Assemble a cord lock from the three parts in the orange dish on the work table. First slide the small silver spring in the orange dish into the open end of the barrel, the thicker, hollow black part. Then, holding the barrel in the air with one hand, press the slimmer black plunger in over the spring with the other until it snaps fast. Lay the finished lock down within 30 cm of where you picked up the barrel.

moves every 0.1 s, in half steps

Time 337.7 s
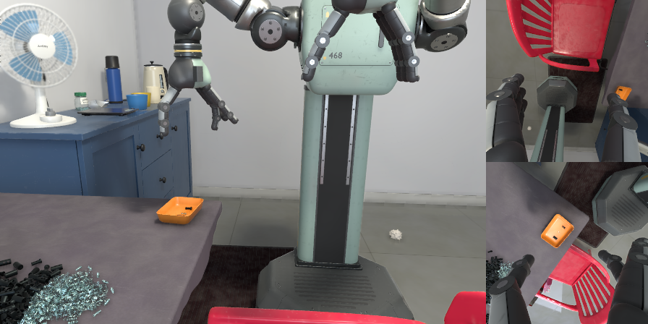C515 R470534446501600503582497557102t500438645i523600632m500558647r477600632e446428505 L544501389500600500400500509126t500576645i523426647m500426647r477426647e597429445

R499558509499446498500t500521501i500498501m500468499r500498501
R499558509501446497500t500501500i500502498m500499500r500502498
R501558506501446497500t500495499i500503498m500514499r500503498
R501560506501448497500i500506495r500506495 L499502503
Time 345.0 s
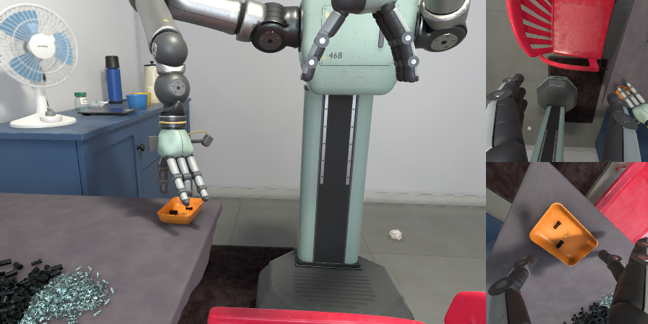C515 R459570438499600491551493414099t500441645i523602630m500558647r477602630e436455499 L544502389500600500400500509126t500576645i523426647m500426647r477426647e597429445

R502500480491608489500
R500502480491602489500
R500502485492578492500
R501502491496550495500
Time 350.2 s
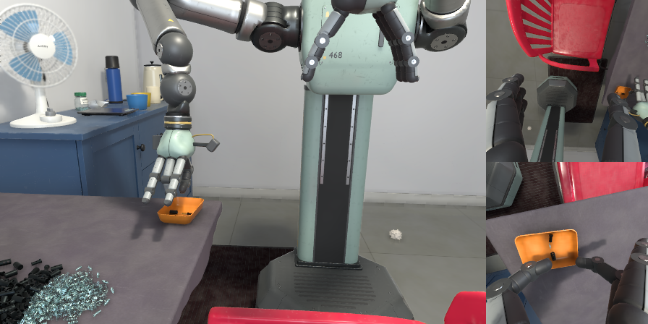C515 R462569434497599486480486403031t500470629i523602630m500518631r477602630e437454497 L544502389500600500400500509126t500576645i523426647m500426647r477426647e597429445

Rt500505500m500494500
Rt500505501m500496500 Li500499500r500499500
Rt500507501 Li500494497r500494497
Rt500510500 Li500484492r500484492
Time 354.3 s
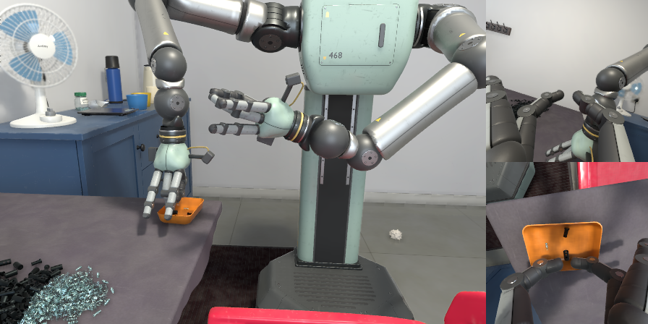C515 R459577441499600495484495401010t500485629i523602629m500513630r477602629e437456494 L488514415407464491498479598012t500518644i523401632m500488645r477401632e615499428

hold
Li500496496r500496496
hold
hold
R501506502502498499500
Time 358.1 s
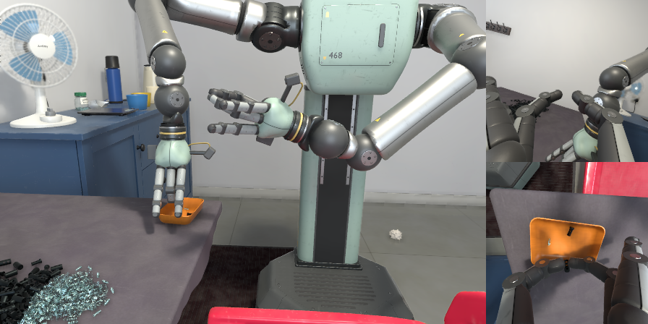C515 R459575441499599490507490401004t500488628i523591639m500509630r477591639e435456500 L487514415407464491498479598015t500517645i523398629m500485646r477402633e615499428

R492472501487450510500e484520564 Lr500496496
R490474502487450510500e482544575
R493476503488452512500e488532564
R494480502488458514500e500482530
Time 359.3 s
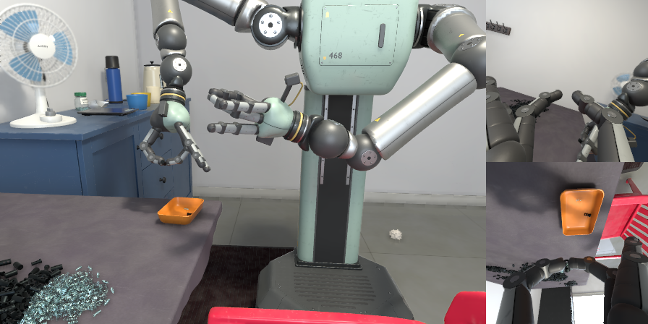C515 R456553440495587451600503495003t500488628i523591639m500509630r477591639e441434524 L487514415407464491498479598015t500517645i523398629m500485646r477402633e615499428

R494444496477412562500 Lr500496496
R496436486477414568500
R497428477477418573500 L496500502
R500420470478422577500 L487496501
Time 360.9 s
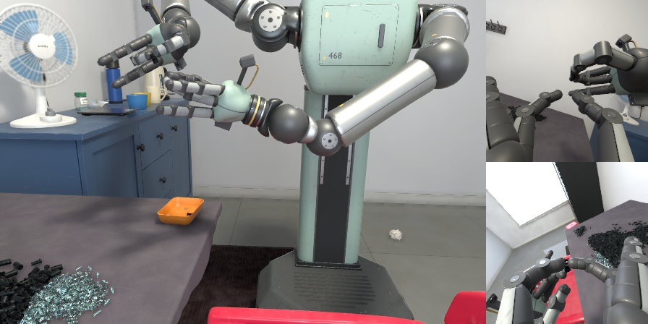C515 R459497412490526404408534519003t500488628i523591639m500509630r477591639e447426535 L467506413407464491498479598015t500517645i523398629m500485646r477401632e598499434

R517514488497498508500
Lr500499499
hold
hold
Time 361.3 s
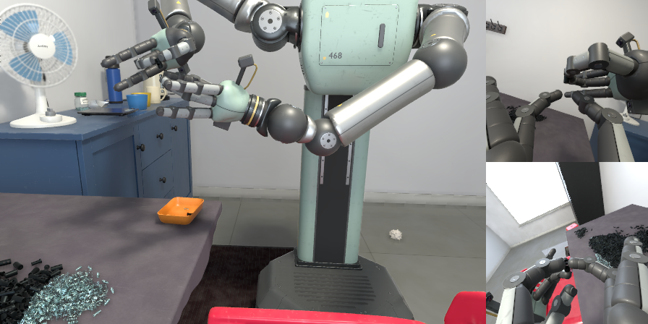C515 R461498410490524404406530517003t500488628i523591639m500509630r477591639e444429532 L466506413407465491498479598015t500517645i523398629m500485646r477397629e598499435

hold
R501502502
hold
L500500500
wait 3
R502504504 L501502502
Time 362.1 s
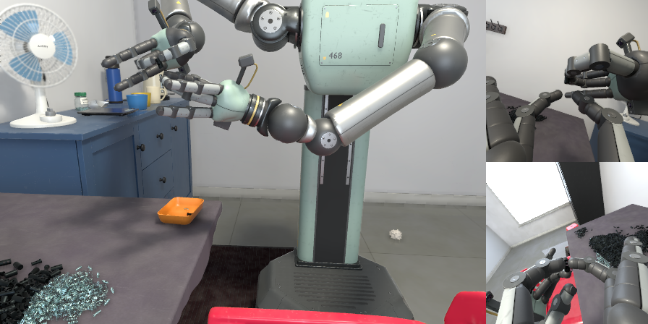C515 R462498410490524404406531517003t500488628i523591639m500509630r477591639e444429532 L466506413407465491498479598015t500517645i523398629m500485646r477398629e598499434

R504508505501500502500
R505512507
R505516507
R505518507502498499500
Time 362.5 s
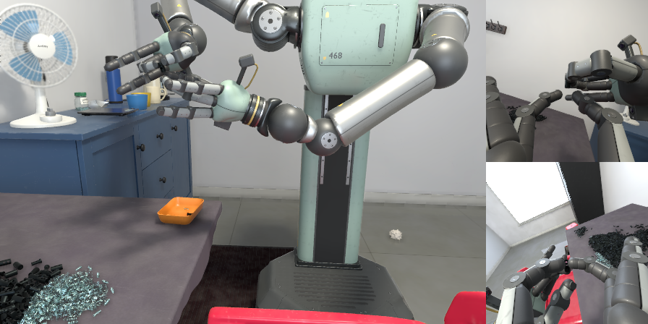C515 R463500411490525404406530517003t500488628i523591639m500509630r477591639e443431532 L467506413407464491498479598015t500517645i523398629m500485646r477398629e598499434

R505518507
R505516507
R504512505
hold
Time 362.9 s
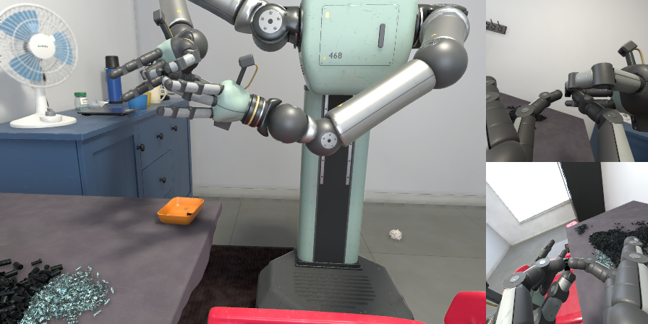C515 R464503412491526404406530517003t500488628i523591639m500509630r477591639e442433531 L467506413407465491498479598015t500517645i523398629m500485646r477398629e598499434

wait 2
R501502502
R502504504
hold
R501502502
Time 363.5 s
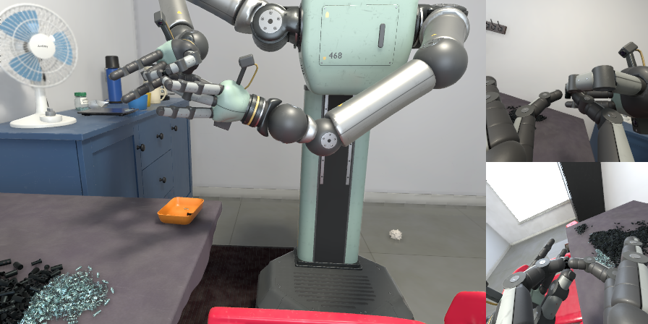C515 R464504412491526404406530517003t500488628i523591639m500509630r477591639e442434531 L467506413407465491498479598015t500517645i523398629m500485646r477398629e598499434

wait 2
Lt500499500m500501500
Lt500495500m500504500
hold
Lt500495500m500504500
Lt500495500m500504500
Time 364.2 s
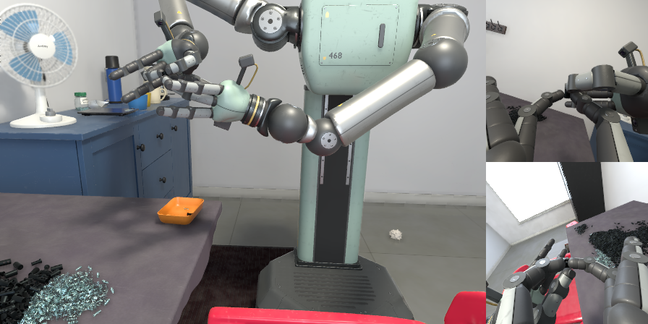C515 R464504412491526404406530517003t500488629i523591639m500509630r477591639e442434531 L467506413407465491498479598008t500514645i523398629m500488646r477398629e598499434

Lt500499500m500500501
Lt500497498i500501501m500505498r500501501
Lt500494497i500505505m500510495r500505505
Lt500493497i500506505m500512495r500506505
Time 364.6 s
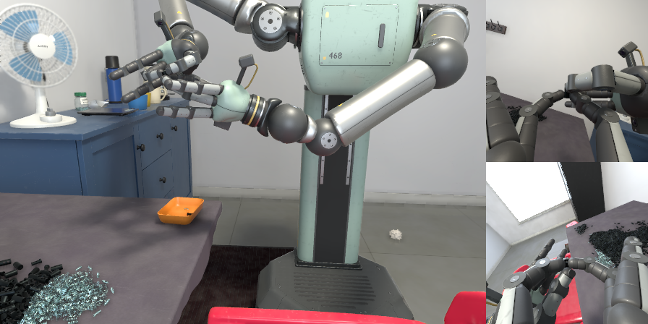C515 R464504412491526404406530517003t500488629i523591639m500509630r477591639e442434531 L467506413407465491498479598006t500513645i523398630m500489646r477398630e598499434

Lt500492497i500506505r500506505
Li500508506m500510496r500508506
Rt500504498 Li500505504r500505504
hold
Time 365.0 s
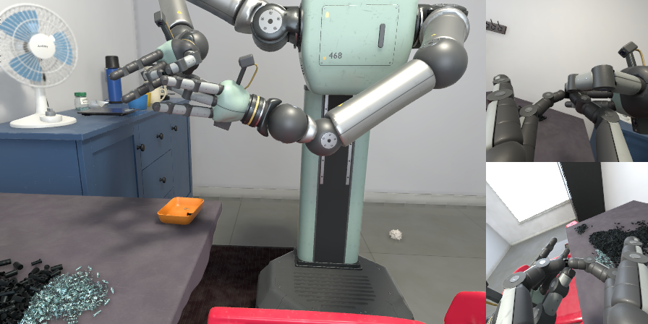C515 R464504412491526404406530517003t500488629i523591639m500509630r477591639e442434531 L467506413407465491498479598005t500512645i523410639m500490646r477410639e598499434

Rt500503499m500497499 Lt500496498m500505498
Rt500501500m500499500 Li500498499r500498499
Rt500499500m500500499 Li500497498r500497498
Rm500501500 Lt500496499
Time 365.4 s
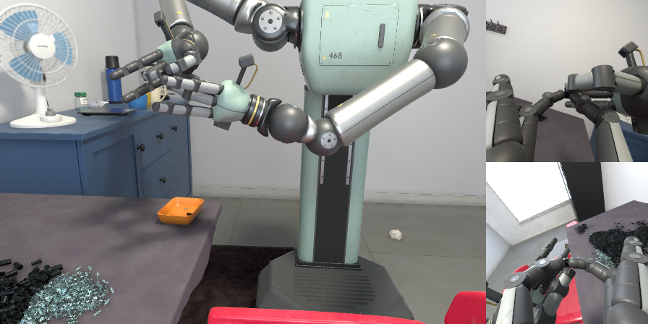C515 R464504412491526404406530517004t500488629i523591639m500510631r477591639e442434531 L467506413407465491498479598006t500512645i523409639m500489646r477409639e598499434

Rt500498499m500501499
hold
Rt500496500m500503500 Lt500497499i500498498m500504499r500498498
Rm500503500 Li500498498
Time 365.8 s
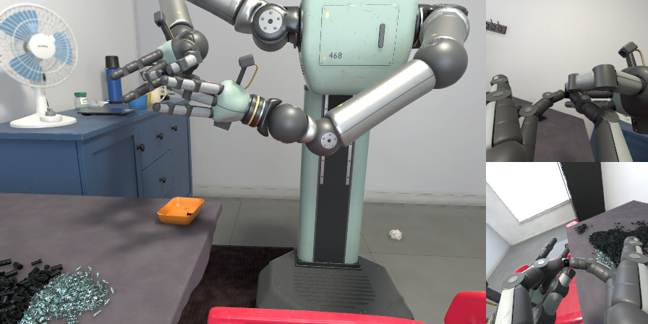C515 R464504412491526404406530517008t500486628i523591639m500511630r477591639e442434531 L467506413407464491498479598006t500513645i523407638m500489646r477407638e598499434

Rt500498500i500501499r500501499 Lr500497498
Ri500506495r500506495 Li500496497m500505498
Ri500507495m500501500r500507495
Ri500509493r500509493
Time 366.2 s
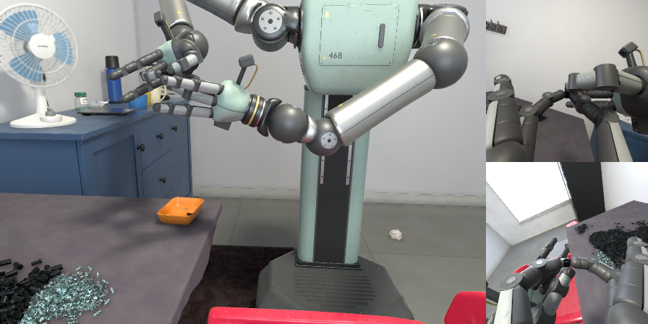C515 R464504412491526404406530517012t500484628i523595636m500514630r477595636e442434531 L467506413407465491498479598006t500513645i523409638m500489646r477406637e598499434

Ri500507494r500507494
hold
Ri500502498r500502498
Ri500504496r500504496
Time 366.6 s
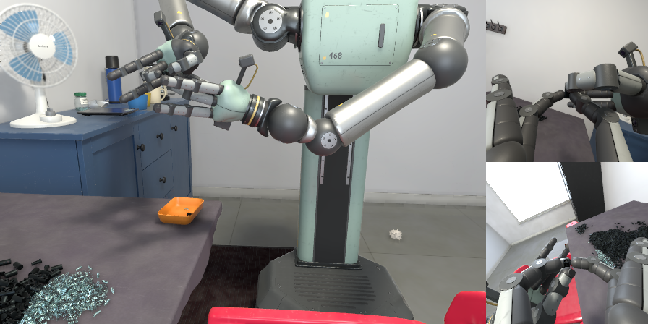C515 R464504412491526404406530517013t500484628i523599632m500514630r477599632e442434531 L467506413407465491498479598006t500513645i523407637m500489646r477406636e598499434

R498498501i500503498r500503498
R496494502
R493488503500502500500i500504497r500504497
R488480507500502496500i500502498r500502498
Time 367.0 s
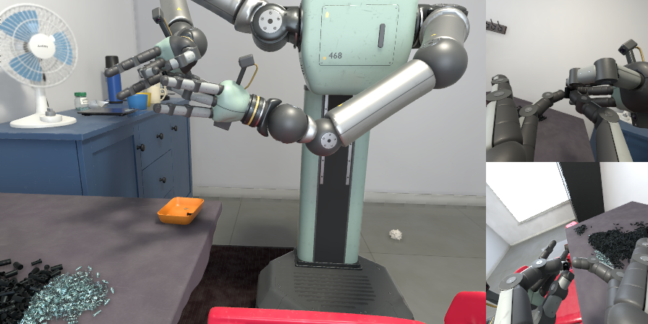C515 R463502412490526404406530518013t500484628i523602629m500514630r477602629e443432532 L467506413407465491498479598006t500513645i523407637m500489646r477406636e598499434

R479478518503504486500
R471482528504508474500t500498500i500501499m500502500
R472498531507514456500t500495500m500506500r500503498e542448521
R477522532511522434500t500491501m500509500e535458511 L503502501
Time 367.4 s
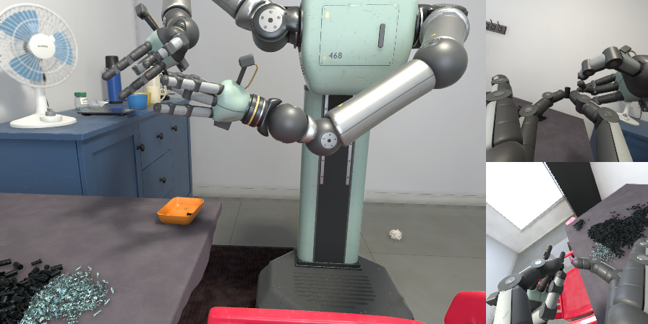C515 R457500418490532406419553527018t500481628i523601630m500517630r477601630e450422536 L467506413407464491498479598006t500513645i523407637m500489646r477406636e598499434

R488546529515530418500t500489501m500511500r500502498e522472500 L512506502
R496562526516540406500t500488501m500512500e509484492 L523510503
R498570525519548401500t500488502m500512502e504490485 L536516504
R499570524519552403500t500487507m500512507e501494482 L545518505
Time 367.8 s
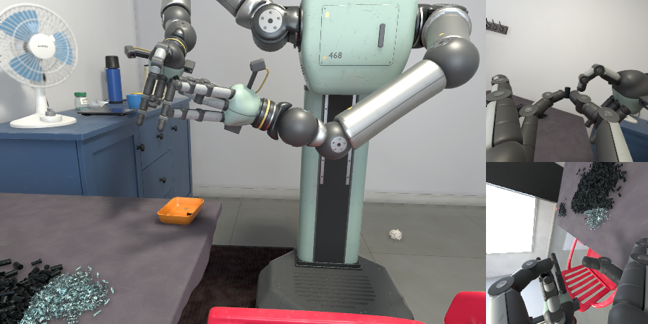C515 R456513424491551414484584551044t500469630i523602630m500531632r477603629e452419535 L473508413407465491498479598006t500513645i523407637m500489646r477406636e603499432

R499570524519558407500t500487511m500512511e500496478 L550520505
R499570524518564410500t500489513m500510513e496500476 L550520505
R499568524518568414500t500489510m500511509e493504473 L545518505
R498568525519572418500t500489506m500510505 L542518506
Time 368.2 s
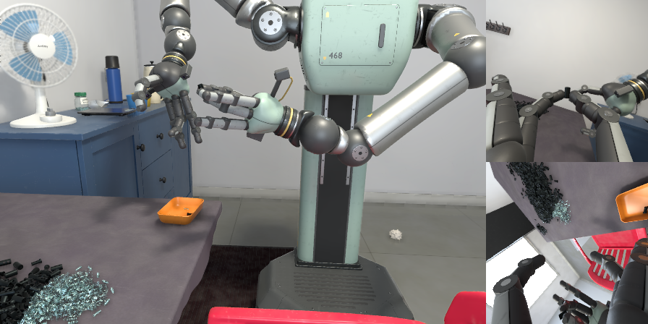C515 R456529429491568427562561549074t500454644i523602630m500546645r477603629e450420529 L484512414407465491498479598006t500513645i523407637m500489646r477406636e611499429

R499568522518576420500t500489502m500511502 L533514506
R500564520518580425500t500490500m500509501 L519510503e511494495
R500556515520584430500 L508506503
R502550510521588432500t500496500e488520462
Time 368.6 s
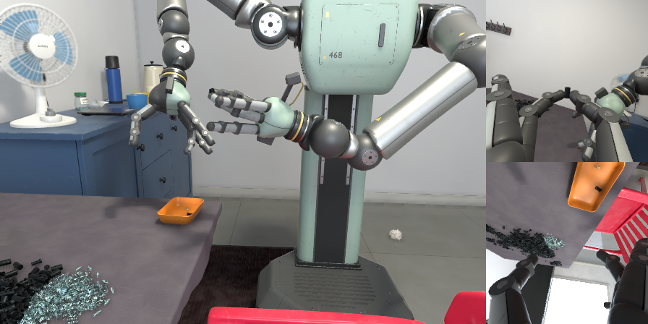C515 R456542433492582443599510501095t500443645i523602630m500556647r477603629e446425523 L488514414407465491498479598006t500513645i523407637m500489646r477406636e615498428

R502546506519592438500e487524460
R503544503520594444500t500499500e483530460 L498500501
R505542502521596448500e482534458
R505542502521600452500e485536454
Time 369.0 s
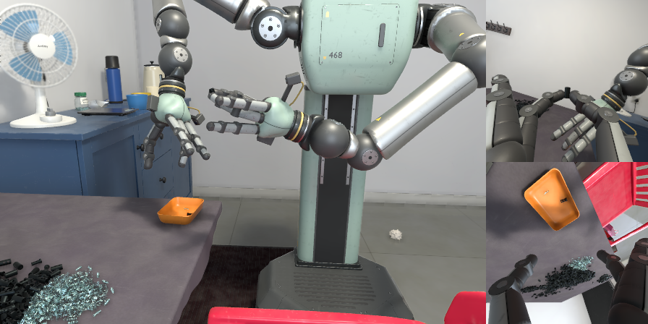C515 R457551434494592461572477435096t500442645i523602630m500556647r477603629e442432514 L487514414407465491498479598006t500513645i523407637m500489646r477406636e615498428

R505540502522602460500e488536451
R505542502522602465500e492536447
R506544499521596472500e497530442
R506544499517582480500e502522445
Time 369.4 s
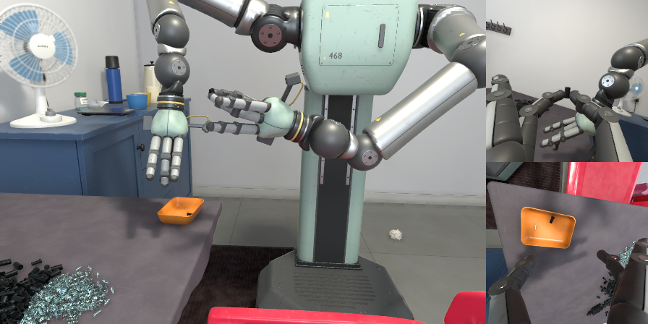C515 R458560435496598481503481402096t500442645i523602630m500556647r477603629e440440502 L487514414407465491498479598006t500513645i523407637m500489646r477406636e615499428

R504546500512558486500e503520455
R503546501506532493500e503520466
R501536502501512497500e500514480
R500522500
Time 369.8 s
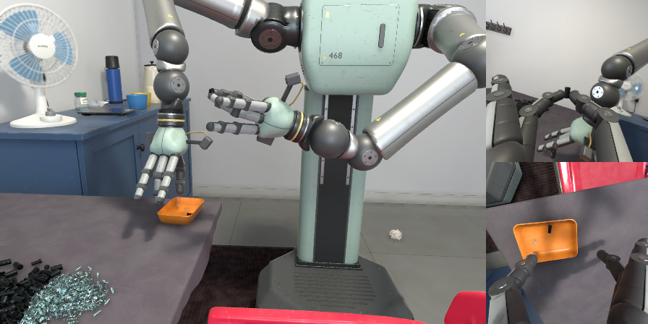C515 R458569435497599486481486403096t500442645i523602630m500556647r477603629e440445494 L487514414407465491498479598006t500513645i523407637m500489646r477406636e615498428

R501512502
R499506503500500500500
hold
R500500500
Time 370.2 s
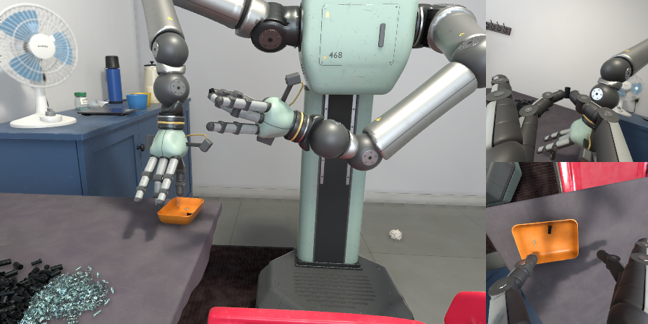C515 R458569435496599486480486403096t500442645i523602630m500556647r477603629e440446493 L487514414407465491498479598006t500513645i523407637m500489646r477406636e615498428

R503502501
R514508507499500498500
R524518511
R521528508
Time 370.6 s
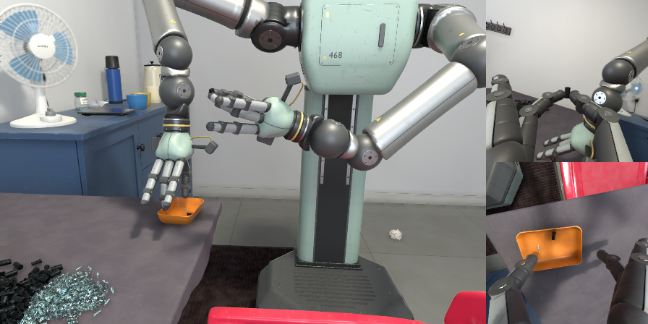C515 R462572436497599486480486403096t500442645i523602630m500556647r477603629e440446492 L487514414407465491498479598006t500513645i523407637m500489646r477406636e615498428

R510534504
R503530503
R501520502499498498500
R498510501
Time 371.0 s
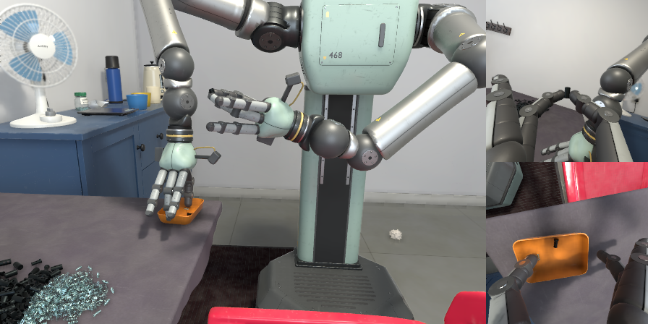C515 R462577436498599486481486403096t500442645i523602630m500556647r477603629e441449489 L487514414407465491498479598006t500513645i523407637m500489646r477406636e615498428

R499504498
R499502494
R497500488
R496500486
